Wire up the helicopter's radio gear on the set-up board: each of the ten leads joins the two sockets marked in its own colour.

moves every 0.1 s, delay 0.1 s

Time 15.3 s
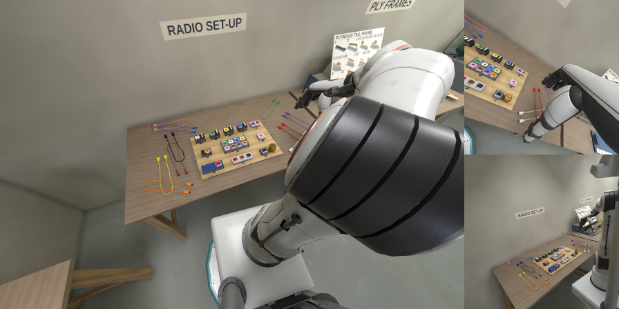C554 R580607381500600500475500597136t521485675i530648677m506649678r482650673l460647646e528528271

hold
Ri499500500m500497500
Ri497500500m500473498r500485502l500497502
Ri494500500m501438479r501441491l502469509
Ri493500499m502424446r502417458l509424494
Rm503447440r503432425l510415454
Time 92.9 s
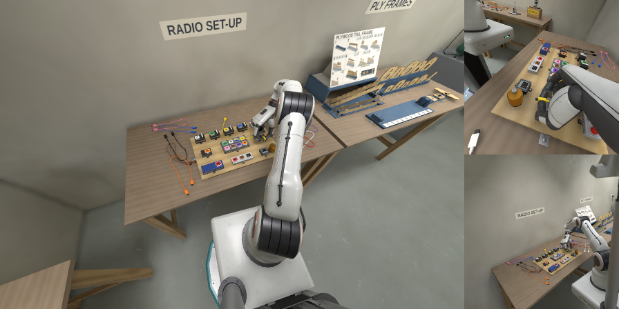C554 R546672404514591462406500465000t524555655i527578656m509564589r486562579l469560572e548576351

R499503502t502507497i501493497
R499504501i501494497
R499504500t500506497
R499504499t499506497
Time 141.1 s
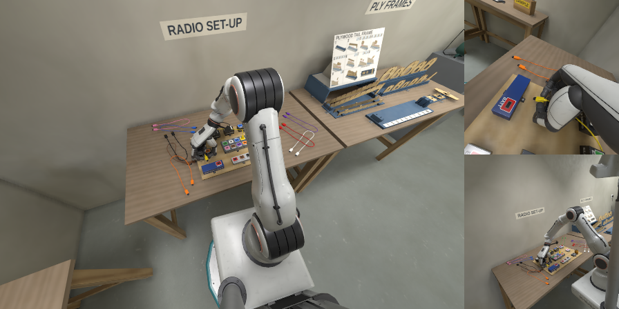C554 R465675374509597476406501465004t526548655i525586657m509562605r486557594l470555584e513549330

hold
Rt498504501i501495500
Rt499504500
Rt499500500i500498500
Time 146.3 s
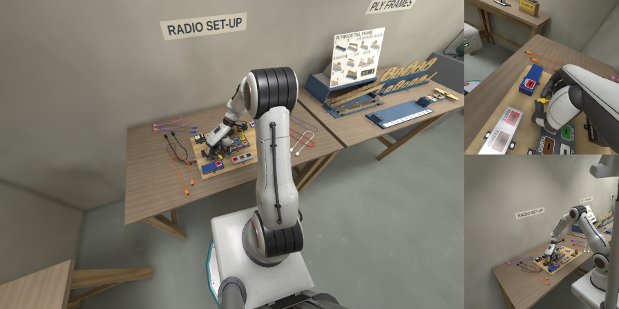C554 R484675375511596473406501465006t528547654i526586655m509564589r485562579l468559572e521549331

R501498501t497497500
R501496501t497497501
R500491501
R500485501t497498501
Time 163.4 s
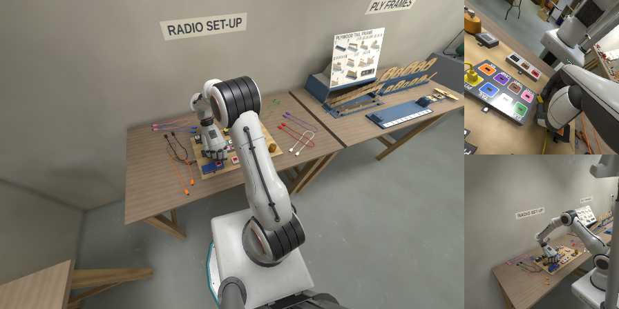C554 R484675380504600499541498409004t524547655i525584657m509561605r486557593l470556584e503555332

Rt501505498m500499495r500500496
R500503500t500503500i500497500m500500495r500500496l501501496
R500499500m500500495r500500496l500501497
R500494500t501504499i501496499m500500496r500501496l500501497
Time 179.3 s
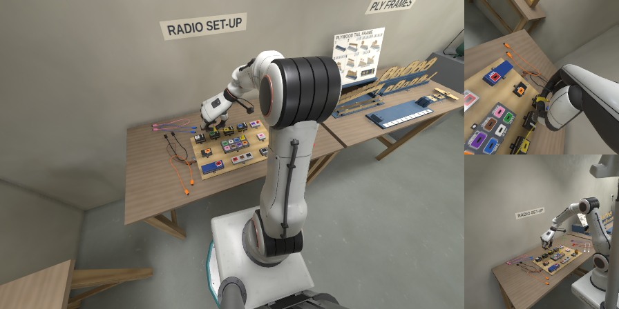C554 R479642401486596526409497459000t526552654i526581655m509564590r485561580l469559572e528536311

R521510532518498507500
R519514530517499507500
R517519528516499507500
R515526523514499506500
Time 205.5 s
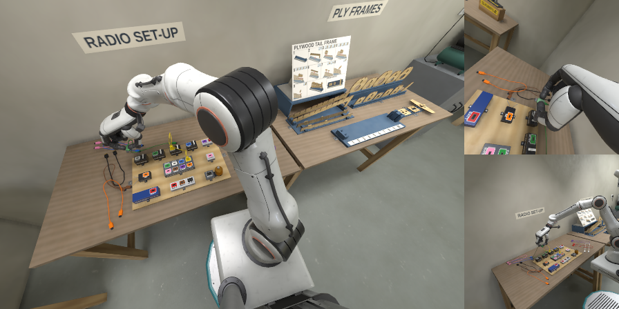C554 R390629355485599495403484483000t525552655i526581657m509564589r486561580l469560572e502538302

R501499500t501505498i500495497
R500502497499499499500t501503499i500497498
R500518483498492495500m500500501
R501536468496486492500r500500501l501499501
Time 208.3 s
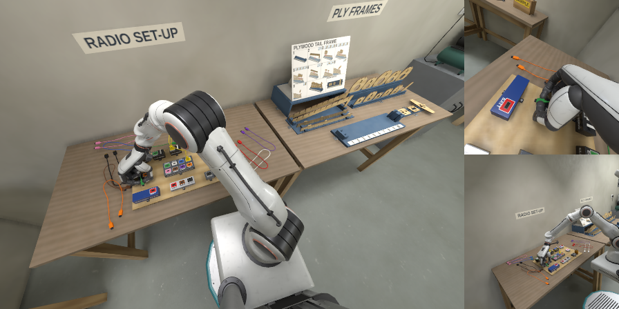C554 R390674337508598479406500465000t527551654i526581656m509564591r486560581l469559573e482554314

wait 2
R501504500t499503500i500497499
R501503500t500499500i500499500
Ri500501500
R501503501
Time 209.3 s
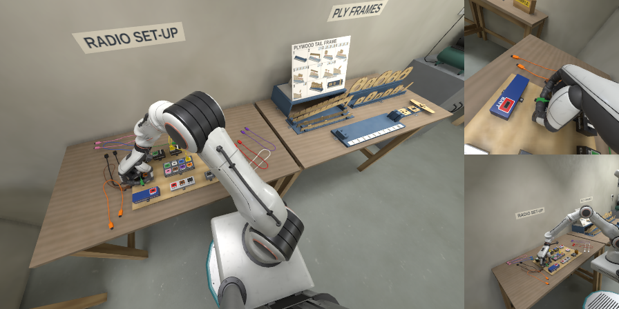C554 R390675337508597479406500465002t529550653i526582656m509564589r486561580l469559573e482555314

Rt497500501
hold
Rt495503500i500497499m499498516r500496514l501497512
Rt497512496i501489495m499498512r500497511l501497509
Rt499520491i503482490m500500505r500499504l501499503
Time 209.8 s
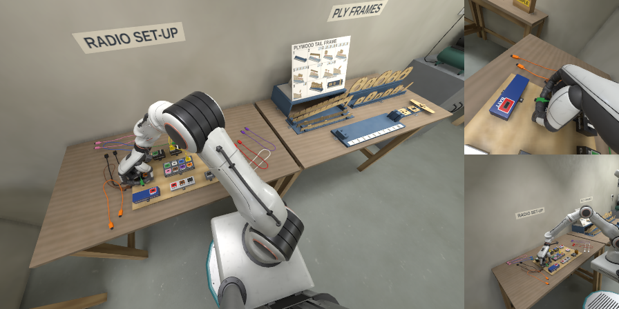C554 R390675337508598480406501465001t528550654i526582656m509562598r486558588l469556579e482554314

Rt500523489i504480488m500500496r500500496
Rm500500496r500500496l501501497
R500499500m500500496r500501496l501501497
R500495498i503480488m500500496r500501496l501501497
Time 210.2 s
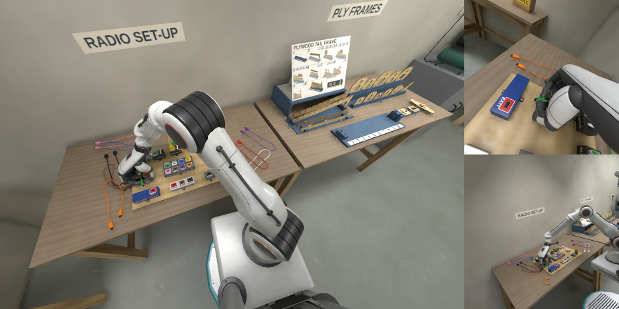C554 R390675337508598480406501466000t528552653i527580656m509562596r486558586l470557578e482554314

R501488497m500500496r499501496l500501497
R502480496t500522489m500500496r499501496l500501497
R504474497t500518491i502483490m500501496l500501497
R506470500502500501500t500514494i501487493m500501497r500501497l500501497
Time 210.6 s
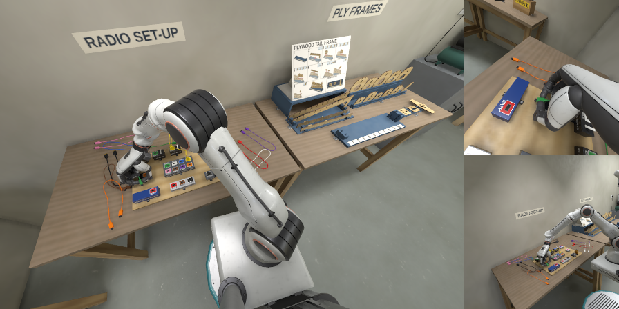C554 R391669336508598479406500465000t526552654i527581656m509562591r486559581l469558574e485551312

R510467505507499503500t500511495i502490495m500502498r500502498
R513467508511499504500t501513494i503487494l500501499
R517474511515499506500t501516493i503485492
R521482514518498507500t502518491i503483490
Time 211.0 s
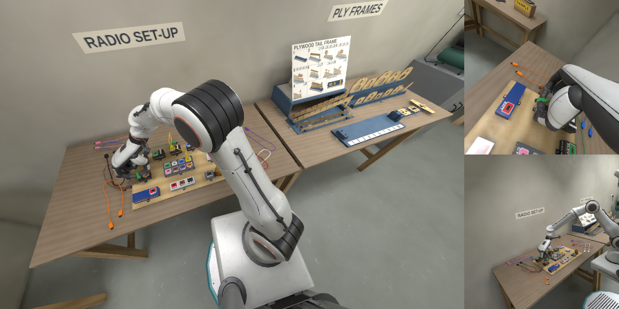C554 R394657338504599489406499465000t525552654i526581656m509564588r486561579l469560572e492544306

R523489516519498507500t502520490i503481489
R522494517519498507500t503522488i505479487
R520499515518498506500
R519501513516499506500
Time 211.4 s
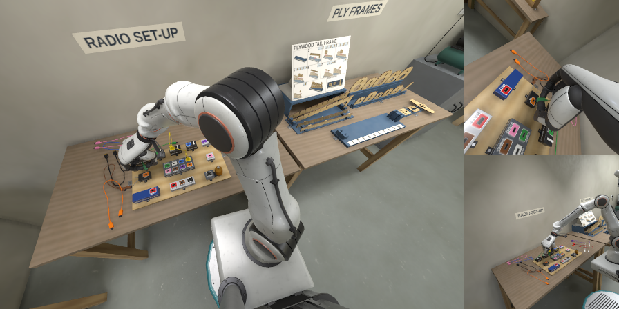C554 R402652347492598516407499462000t525552654i526581656m509564588r486561579l469560571e505535297

R516502511513499505500
R514503510512499504500
R512505509511499503500
R512505507509499503500t502518491i504482490
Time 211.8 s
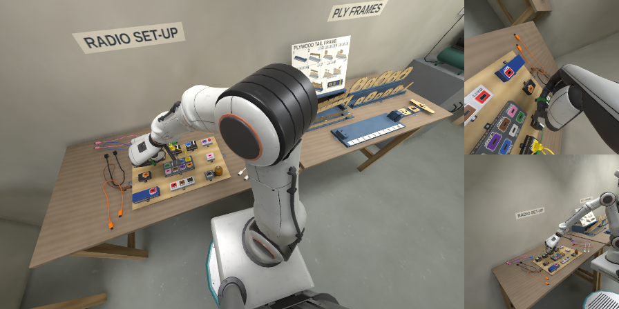C554 R409652354483592536408499461000t525552654i526581656m509564588r486561579l469560571e512532292

R510505506508499503500t501514494i503486493m500500499r499501499
R509506506508499503500t501509496i502490495
R508507506507500502500
R508507505507500502500m500500501
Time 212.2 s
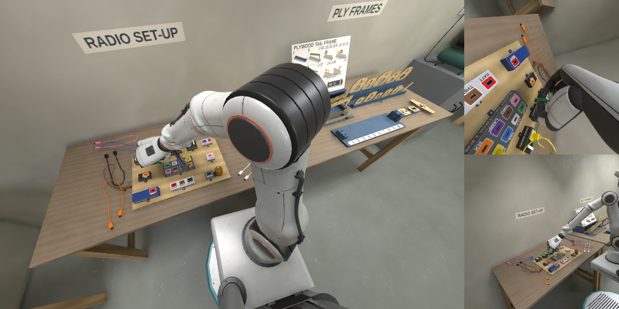C554 R413655358478585549408500460000t525552654i526581656m509564588r485561578l468560571e514531291

R508509504506499502500
R507510504505499502500
R504513503
R503514501
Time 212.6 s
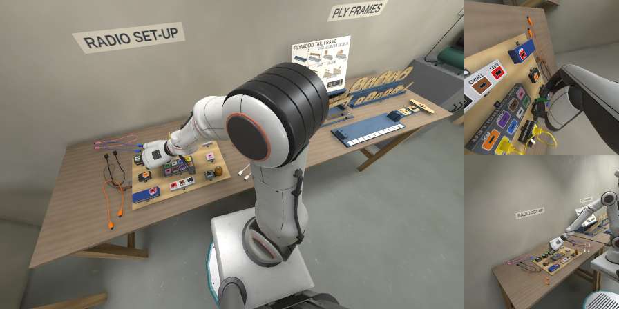C554 R415659360476580555409500459000t525552654i526581656m509564588r485561578l468560571e512532293

R502508501
hold
hold
hold
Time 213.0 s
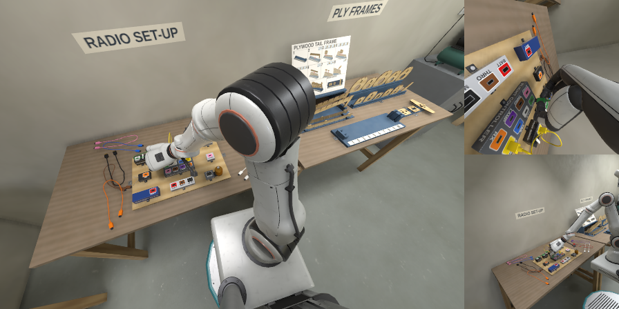C554 R415663361476580555409500459000t525552654i526581656m509564589r485561578l468560571e511533294

R501502500498503505500
R501504500496507509500
R502505501496507508500t501511495i502489494r500500501l501499501
R502504502497505506500t501513494i502487493
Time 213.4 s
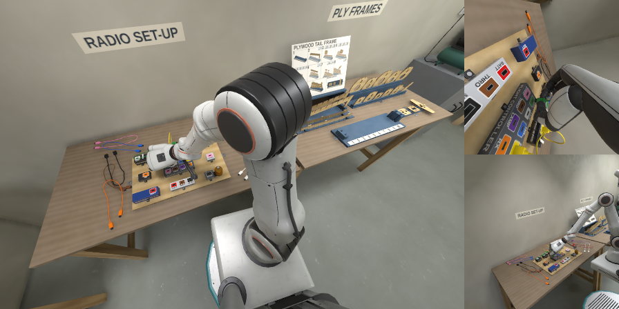C554 R415664361473580554407491466000t525552654i526581656m509564589r485561578l468560571e510533295

R502504501t501515493i503485492
R501503500t501513494i502487493r500501499
R501503499t501509496i502490495l500501499
R501503499
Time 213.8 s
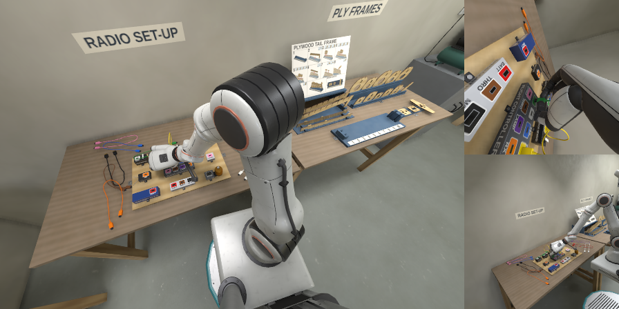C554 R415666361472580553406487469000t525552654i526581656m509564589r486561579l469559572e509534297

hold
Rt501512495i502488494l501499501
Rt502514493i503486492
Rt502517493i503484491
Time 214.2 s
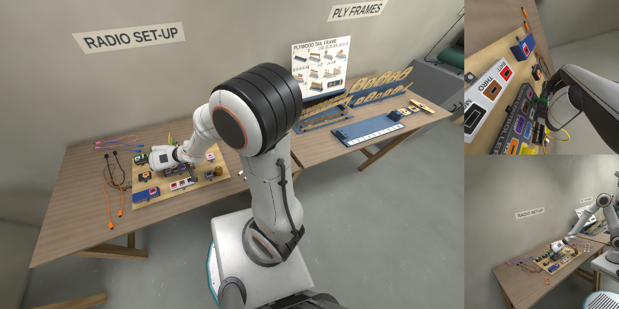C554 R415666361471580553406487469000t525552654i526581656m509564589r486562579l468560572e509534298

R501501500500501500500t503520491i504481489
R501501500500506501500t503522489i504479488
R501501499500510501500
R501501499500505500500
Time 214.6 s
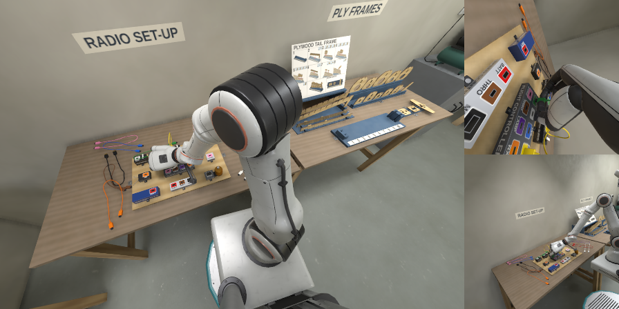C554 R415666362474580555404486474000t525552654i527581656m509564589r486562579l469559572e508534297

R501502499501498499500i503479487
R502501500501491500500
R502501500500485500500
R502502500499486500500
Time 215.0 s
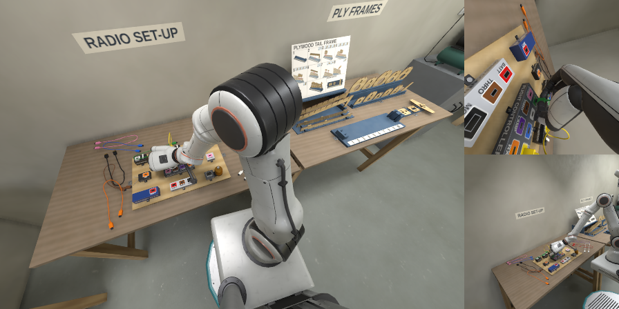C554 R415666362471579554406487468000t524552654i526581656m509564589r486562579l469559572e508534298

R502502500499492500500
R501502500500502500500
R501502499500509500500
R501501498500508500500
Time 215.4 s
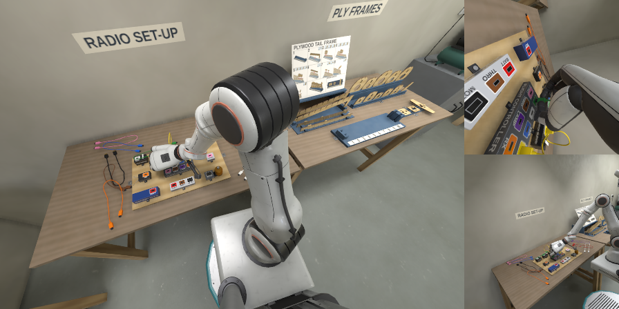C554 R415666362468579552408487463000t524552654i526581656m509564589r486562579l469559572e508535300

R501501499500504500500
R502501499500502500500
hold
hold
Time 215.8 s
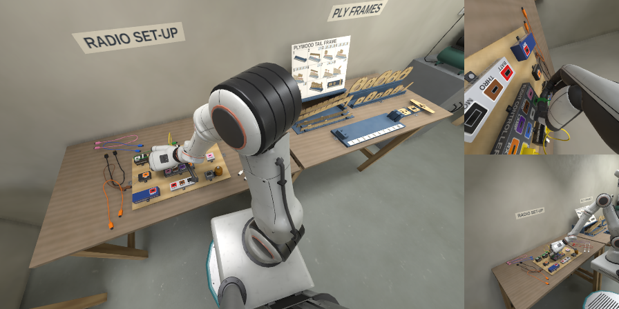C554 R415666361471579553406487468000t524552654i526581656m509564589r486562579l469559572e508534298

R501502499500503500500
R501502499500506500500
R501502499498505499500
R501502500497502498500
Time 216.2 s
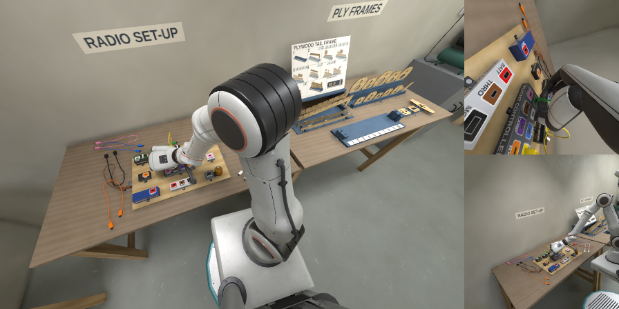C554 R415667362474580554404487474000t524552654i526581656m509564589r486562579l469559572e508534297

R502503500499497501500
R503503499501493505500
R503504499503492503500
R502504498505492499500
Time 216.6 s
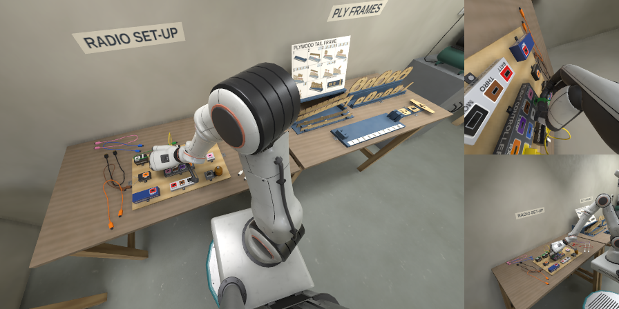C554 R415667361467578553407484467000t524552654i526581656m509564589r486562579l469559572e508535299

R501504498503495496500
R500504499500500494500
R501505500498505497500t505522489
R502506500497507501500
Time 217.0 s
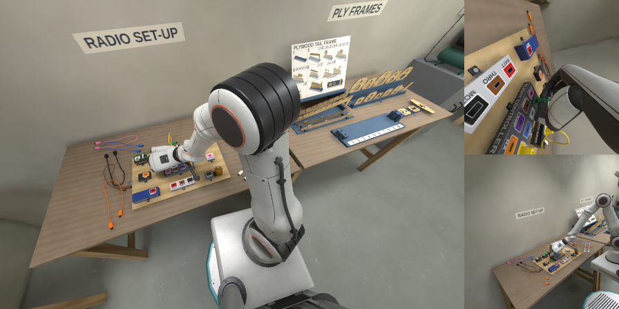C554 R415667361470579554407490464000t524552653i526581656m509564589r486562579l469559572e508535299

R502507500498505502500
R502507499500501501500
R502507499501499500500
hold
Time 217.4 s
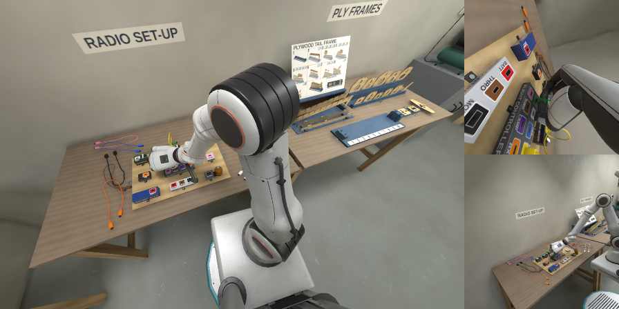C554 R415667362471579554406486469000t524552653i526581655m509564589r486562579l469559572e508535299

hold
R501504499500495500500
R501502499499491500500
R501502500498491499500
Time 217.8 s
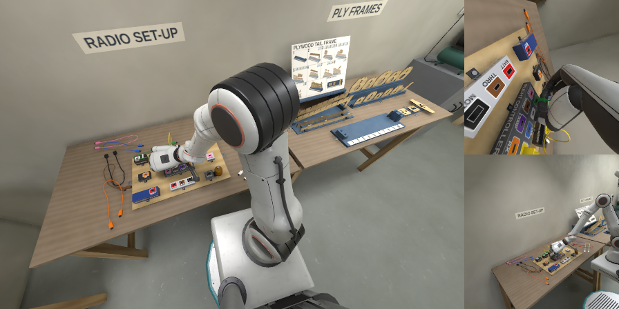C554 R415667362468579552408486464000t524552653i526581656m509564589r486562579l469559572e508535299

R500502499497493498500
R501502499496501500500
R500502499496509502500
R500502498499513503500
